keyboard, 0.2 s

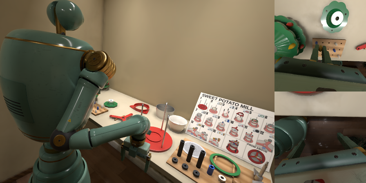R 44 509 473, 0 100 0, 91 0 -42, 110. L -281 387 1034, 0 100 0, 65 -1 -76, 13. Base. Camera 508, 4 32 95, 99 -11 0

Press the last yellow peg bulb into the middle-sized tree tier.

L> a21 r8 w41 q6 x12
